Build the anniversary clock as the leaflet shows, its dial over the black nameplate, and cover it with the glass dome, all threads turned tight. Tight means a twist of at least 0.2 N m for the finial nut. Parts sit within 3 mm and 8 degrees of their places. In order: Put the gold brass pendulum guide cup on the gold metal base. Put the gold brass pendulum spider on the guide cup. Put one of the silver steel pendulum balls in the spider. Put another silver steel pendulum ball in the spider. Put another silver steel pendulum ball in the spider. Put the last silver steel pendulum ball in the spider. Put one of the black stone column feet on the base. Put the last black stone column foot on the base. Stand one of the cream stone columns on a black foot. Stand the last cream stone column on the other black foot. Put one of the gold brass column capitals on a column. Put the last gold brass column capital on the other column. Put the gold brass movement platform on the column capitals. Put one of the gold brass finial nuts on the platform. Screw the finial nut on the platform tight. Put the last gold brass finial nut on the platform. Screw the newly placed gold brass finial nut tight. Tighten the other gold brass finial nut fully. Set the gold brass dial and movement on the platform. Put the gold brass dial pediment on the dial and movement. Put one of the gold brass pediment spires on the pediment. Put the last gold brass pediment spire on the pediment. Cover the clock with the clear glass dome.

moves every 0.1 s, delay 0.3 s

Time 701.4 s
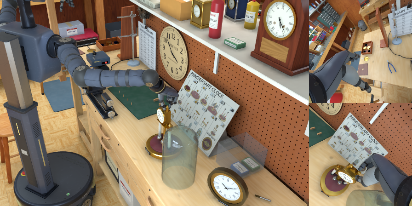C533 R515716570501600501580498559009t515530624i515564626m507545564r490542557l478541551e422677572 L354668798500600500452500412096t515512623i521394624m504394625r487393622l472396602e270656778

Rm500501504r500499505l501499504
Rl501499504
Rm499501504r500500502
Rr500500501
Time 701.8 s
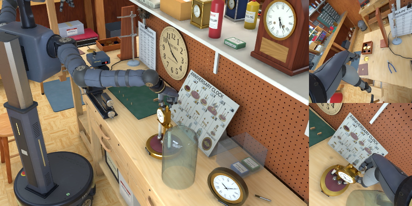C533 R515716570501600501580498559010t515529624i515566626m507543569r490541562l478539557e422677572 L354668798500600500452500412096t515512623i521394624m504394625r487393622l472396602e270656778

R499496500r500500501
R499490500m500500501
R500484500
R500478500
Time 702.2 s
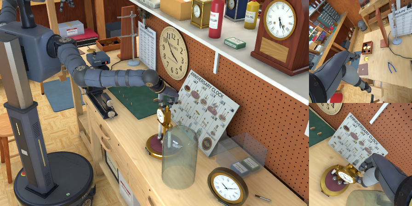C533 R515715570501600501580498559011t515529624i515566626m506544573r490540565l479539559e421677572 L354668798500600500452500412096t515512623i521394624m504394625r487393622l472396602e270656778

R500478500
R500481501
R500487500
R500494500
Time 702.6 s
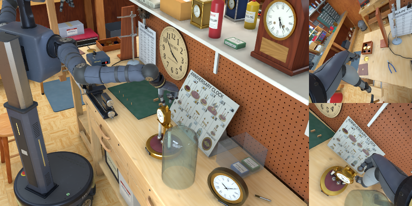C533 R515708570501600501581498559011t515529624i515566626m506544574r490540566l479539559e422674572 L354668798500600500452500412096t515512623i521394624m504394625r487393622l472396602e270656778

hold
hold
hold
Rt500498500i500502500m500500501
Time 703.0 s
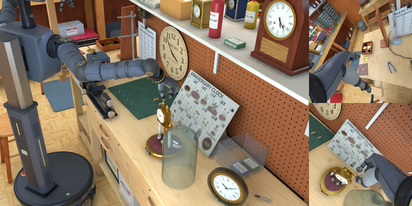C533 R515703570501600501580498559011t515529624i515566626m506544574r490540566l479539559e423671573 L354668798500600500452500412096t515512623i521394624m504394625r487393622l472396602e270656778

Rt500490502i500512502m500500509
Rt500476503i502525502m499513534
Rt500467500i505533499m498541548
Rt500469497i505526497m498554540
Ri507516497m501545518
Rm502529502
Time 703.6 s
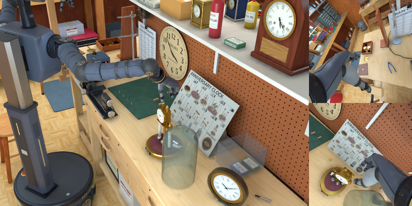C533 R515703570501600501580498559037t515513627i516584628m505547596r490540566l479539559e423671573 L354668798500600500452500412096t515512623i521394624m504394625r487393622l472396602e270656778

Ri503503499m502514499
Rm501507500
hold
hold
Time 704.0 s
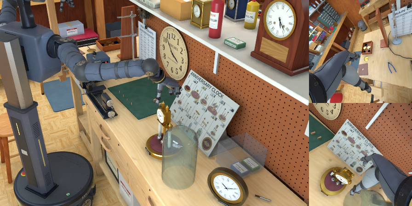C533 R515703570501600501580498559096t515489623i523605625m506602625r490540566l479539559e423671573 L354668798500600500452500412096t515512623i521394624m504394625r487393622l472396602e270656778

hold
R499493500t500505502i500499500
R499487499t500510503i500497501m500497501r500500499l500500499
R500485498501501500500t500507501i500498500m500497500r500500501l500501500e500490503
R500486497502503500500t500511500i500492499m500489499
R500491494502506500500m500490499r500500501l500500501
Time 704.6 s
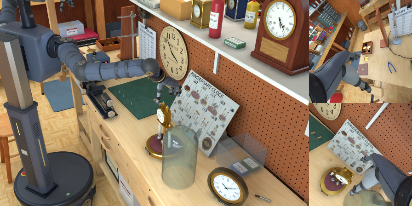C533 R515702570501600501580498559096t515489623i524603625m506606625r490540566l479539559e423671573 L355668798500600500452500412096t515512623i521394624m504394625r487393622l472396602e270656778

R500495492502507500500m500489500
R500497487504510501500t500505498i501492499m500487500
R500497484506514501500t500510499i500488500m500488500
R500496483506516501500t500512500i500487500m500488500
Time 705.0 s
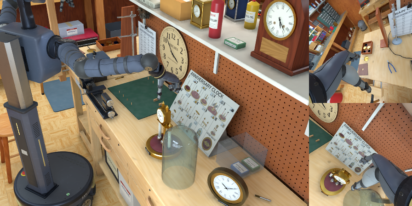C533 R515697569501600503583497555078t515502626i523593626m506597625r490540567l479539559e423668573 L354668798500600500452500412096t515512623i521394624m504394625r487393622l472396602e270656778

R499496481506517501500t500507500i500493500
R499496481506517500500t500504500i500499500m500498500r500500499l501500499
R499496481506517500500t500501500i500497500m500497500l501500500
R499496481507517500500t500503500i500496500m500496500
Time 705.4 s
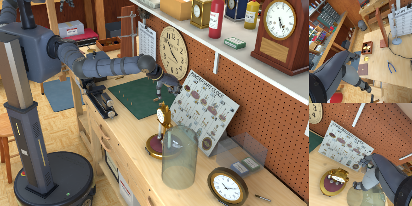C533 R515695563501599511593495538056t515511624i523581625m506582625r490540567l478539560e422667573 L355668798500600500452500412096t515512623i521394624m504394625r487393622l472396602e270656778

R499496482507517500500t500504500
R499497482506517499500t500503500i500499500m500499500
R498497481506517499500t501507499i500497499m500497499r500500498l500500498
R498496481506517499500t500501500i500499500m500499500r499500500l499500500e492495497
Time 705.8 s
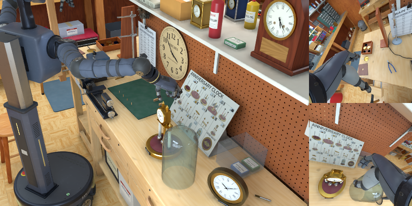C533 R515693554505598520599493512047t515515624i524577625m506577625r490540566l479539560e420667572 L354668798500600500452500412096t515512623i521394624m504394625r487393622l472396602e270656778

R499496482506517499500t500504500i500497500m500497500r500500499l500500499e491494498
R499497482506517498500t500498501i500501501m500501501r500500501l500500501
R499498481506517498500
R498498482506517498500t500498500
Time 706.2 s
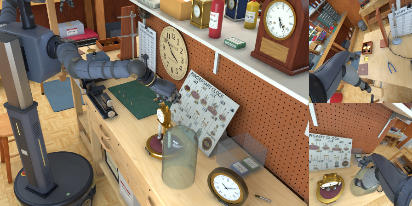C533 R515692547512595528598492485038t515521624i524574625m506574625r490540565l479539559e416666570 L354668798500600500452500412096t515512623i521394624m504394625r487393622l472396602e270656778

R498497482506517498500
R498497482506516497500
R499498482506517497500
R499498482506517497500
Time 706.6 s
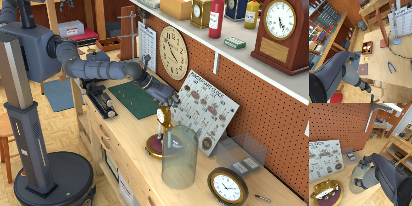C533 R515691539523592532591492459040t515519624i524575626m506575626r490540566l479539559e413665569 L354668798500600500452500412096t515512623i521394624m504394625r487393622l472396602e270656778

R498498483505517497500
R498498483505517497500
R498498483505517496500e495492499
R498499483505516496500e496491500
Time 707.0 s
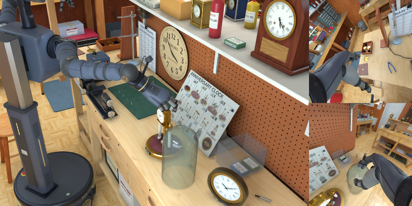C533 R514689531535587533577494436041t515519624i524575626m506575626r490540566l479539560e410664569 L354668798500600500452500412096t515512623i521394624m504394625r487393622l472396602e270656778

R498499484505515496500
R499499487503513497500
R500500491502510498500
R501502493503509498500
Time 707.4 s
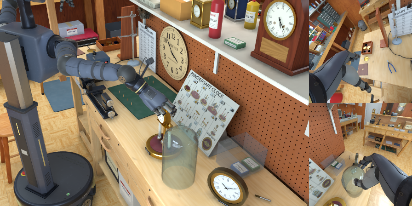C533 R514689523548583530558496418041t515519624i524575626m506575626r490540566l479539560e408661568 L354668798500600500452500412096t515512623i521394624m504394625r487393622l472396602e270656778

R503506493503510497500
R507514496502509497500
R512521500502508498500
R512521503
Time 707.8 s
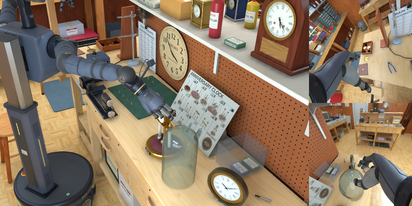C533 R514689518556579525543498410041t515519624i524575626m506575626r490540566l479539560e407659569 L354668798500600500452500412096t515512623i521394624m504394625r487393622l472396602e270656778

R510517505
R509514505500501500500
R508513506
R505508504
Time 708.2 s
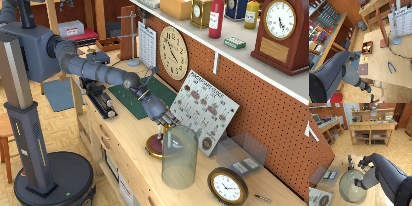C533 R519696517561577521532500405041t515519624i524575626m506575626r490540566l479539560e410660569 L354668798500600500452500412096t515512623i521394624m504394625r487393622l472396602e270656778

hold
hold
hold
R502505501
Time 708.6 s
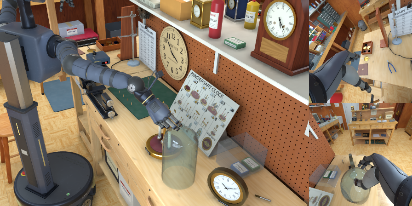C533 R522702519561577520531500405041t515519624i524575626m506575626r490540566l479539560e413662570 L354668798500600500452500412096t515512623i521394624m504394625r487393622l472396602e270656778

R506510503
R508513505
R508513505
R507512504
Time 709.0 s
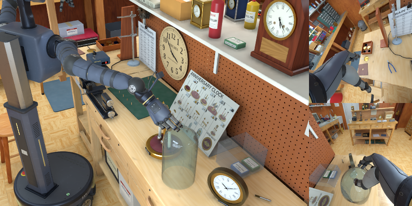C533 R523703520561577520532500405041t515519624i524575626m506575626r490540566l479539560e413662570 L354668798500600500452500412096t515512623i521394624m504394625r487393622l472396602e270656778

R506509504
R503505502
hold
hold
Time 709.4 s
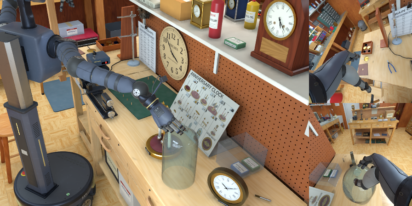C533 R526709522561577520532500405041t515519624i524575626m506575626r490540566l479539560e416665571 L355668798500600500452500412096t515512623i521394624m504394625r487393622l472396602e270656778

Rt500504501i500495500m500495500
Rt500505501i500494500m500494500
Rt500505500i500494500
Rt500506500i500494500m500494500
Rt500506500i500494500m500494500
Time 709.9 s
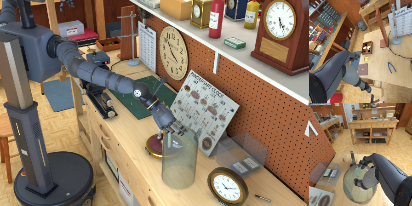C533 R527710522561577520531500405039t515520624i524574626m506574626r490540566l479539560e417665571 L354668798500600500452500412096t515512623i521394624m504394625r487393622l472396602e270656778

Rt500505500i500494500m500494500
Rt500500499i500499499m500494499
Rm500494499
Rm500494499
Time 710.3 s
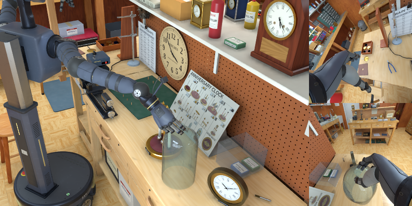C533 R527709522561577520531500405026t515525625i524567626m506567626r490540566l479539560e417665571 L354668798500600500452500412096t515512623i521394624m504394625r487393622l472396602e270656778

Rm500494500
Rt500507499i499497500m499497499
Rt501520495i499491498m499492496r500501498l500500498
Rt503531489i498485495m499486492r500500497l501500497
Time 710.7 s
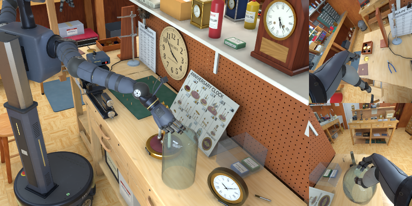C533 R527709522561577520531500405025t515524624i524567625m507563626r490540566l479539560e417665571 L354668798500600500452500412096t515512623i521394624m504394625r487393622l472396602e270656778

Rt504533487i498483494m499485492
Rt504533487i497482494m499484493r500500497l501501497
R500498500t502525492i498486496m499488496r500500497
R500495500t502522493i498487496m499490496l500500498
R497490498r500500497l500500498
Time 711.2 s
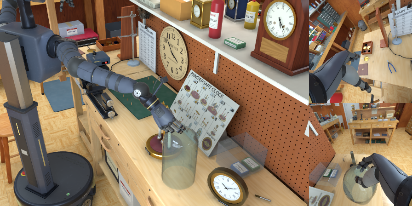C533 R527709522561577520531500405021t515528624i524565625m507561624r490540563l479539557e417665571 L354668798500600500452500412096t515512623i521394624m504394625r487393622l472396602e270656778

R492484496t503526491i498486496m499488495l500500498
R488480494t504530489i498484495m499486494r500501497l500501498
R488479495t506533487i498483494m499485492l500501498
R492485498r500501498
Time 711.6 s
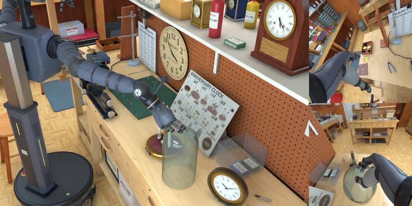C533 R527709522560577521532500405021t514527624i524565625m506561625r490540560l479540554e417665571 L355668797500600500452500412096t515512623i521394624m504394625r487393622l472396602e270656778

Ri497483494l500501499
Rm500485493r499501499l500501499
hold
hold
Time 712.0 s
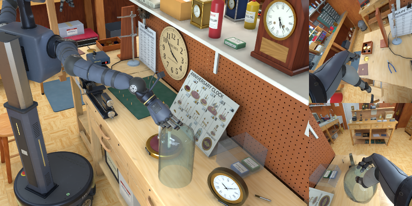C533 R523702520561577520531500405020t513528624i525565625m505561625r490541557l478541552e414663570 L354668797500600500452500412096t515512623i521394624m504394625r487393622l472396602e270656778

Rr500502499
R496495500
R496495500
R497495501e499496500
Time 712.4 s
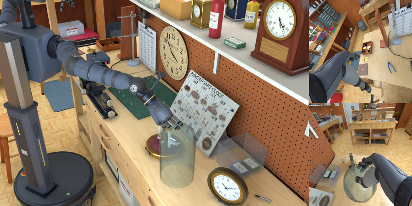C533 R524703520561577520532500405020t513528624i524565625m506561625r490542556l478542551e414663570 L355668797500600500452500412096t515512623i521394624m504394625r487393622l472396602e270656778

Re500497500
hold
hold
R495492499
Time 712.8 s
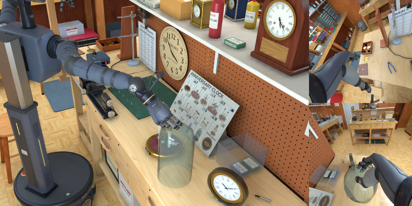C533 R523702520561577520531500405020t513527624i524565625m506561625r490543556l478542551e413662570 L355668797500600500452500412096t515512623i521394624m504394625r487393622l472396602e270656778

R492488498t508533487
R491486497
R492485497
R492484497
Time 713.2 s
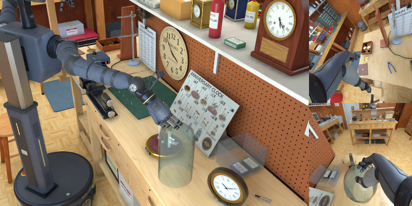C533 R523701519561577520532500405020t513527624i524565625m506561625r490543556l478542551e413662570 L355668797500600500452500412096t515512623i521394624m504394625r487393622l472396602e270656778

R491483497
R491478498
R492473499500501500500
R497474503e501485504
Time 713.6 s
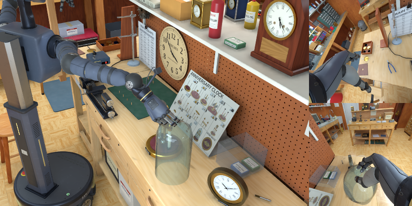C533 R520696518561577520531500405020t515527624i524565625m506560625r490543556l478542551e411660570 L355668797500600500452500412096t515512623i521394624m504394625r487393622l472396602e270656778

R502479507500502499500m500487494
R505485508
R505488508500501500500
R507488509500502500500
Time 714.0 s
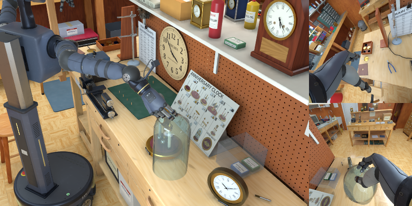C533 R518687517561577520531500405020t515527624i524565625m506560625r490543556l478542551e410655570 L355668797500600500452500412096t515512623i521394624m504394625r487393622l472396602e270656778

R509485512500503500500
R512480518500504499500
R516475523499504499500
R518470527500505500500
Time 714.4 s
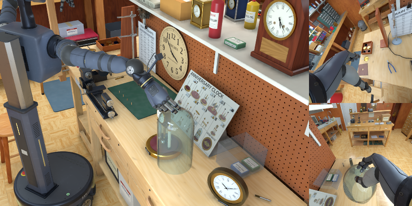C533 R521683521561577518528500404020t515527624i524565625m506560625r490543556l478542551e412651572 L355668797500600500452500412096t515512623i521394624m504394625r487393622l472396602e270656778

R519465530500507500500i497482493
R518462533500508500500e519473526
R514460535500508499500e517473527
R508458536500508499500e513474527
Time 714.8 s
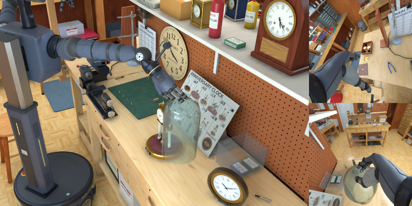C533 R529674529563577514521500402020t515527624i524565625m506560625r490543556l478542551e418644578 L355668797500600500452500412096t515512623i521394624m504394625r487393622l472396602e270656778

R503456536500508500500e510474528
R496455535500509500500e505473528
R490456534500509499500e499473527
R484457533500508499500e493474524
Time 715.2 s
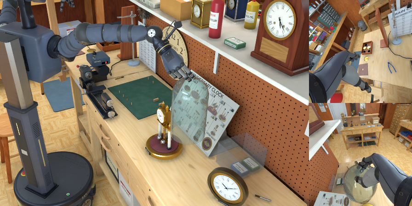C533 R537656546564577505507500400020t515527624i524565625m506560625r490543556l478542551e427629593 L355668797500600500452500412096t515512623i521394624m504394625r487393622l472396602e270656778

R478458531500508500500e489478518
R474462527500508500500e486485508
R472467522500507500500e485491499
R474473516500505500500e486496494
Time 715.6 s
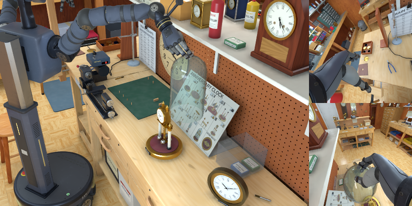C533 R534640559564577497495500400020t515527624i524565625m506560625r490543556l478542551e426620602 L355668797500600500452500412096t515512623i521394624m504394625r487393622l472396602e270656778

R477478512500504500500e489499493
R482483508500503500500e493501493
R486487506500502500500t504533486e495502493
R487491505500502500500e495502494
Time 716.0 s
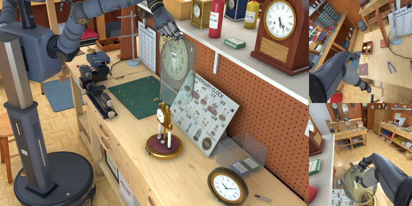C533 R524627569563577490485500401020t516527624i524565625m506560625r490543556l478542551e420616603 L355668798500600500452500412096t515512623i521394624m504394625r487393622l472396602e270656778

R487493505500502500500e494501495
R487497506500502499500e493502493
R487504506500502499500e493505489
R489513505e494510485
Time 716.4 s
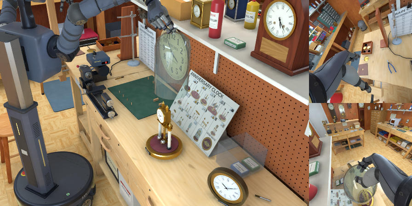C533 R518622572563577487480500402020t515527624i524565625m506560625r490543556l478542551e417616601 L355668797500600500452500412096t515512623i521394624m504394625r487393622l472396602e270656778

R492519503500501500500e497514482
R495519502e501516483
R497515501e503516485
R498511501e503513489
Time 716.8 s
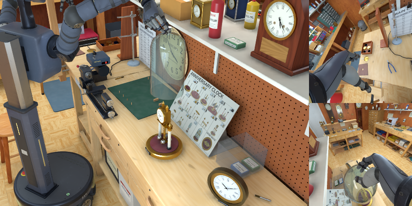C533 R513625575563576485478500403020t515528624i524565625m506561625r490543556l478542551e414619596 L355668798500600500452500412096t515512623i521394624m504394625r487393622l472396602e270656778

R498509501e503510491
R497509501e503510492
R497508501e502510493
R498504501
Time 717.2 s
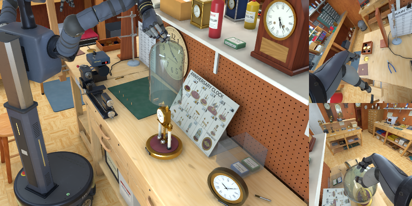C533 R512633575563576485477500403020t514528624i524565625m506561625r490543556l478542551e414626589 L355668797500600500452500412096t515512623i521394624m504394625r487393622l472396602e270656778

hold
hold
R497496502500500500500
R497497501
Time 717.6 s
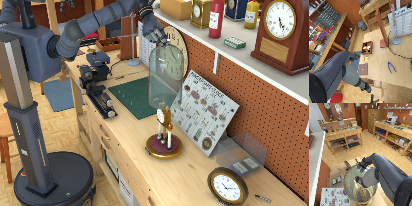C533 R512638575563576485477500403020t514528624i524565625m506561625r490543556l478542551e415630586 L355668797500600500452500412096t515512623i521394624m504394625r487393622l472396602e270656778

R497500501501500501500t507533487
R497503501e502507495
R497506501e503512492
R497509501e502512493
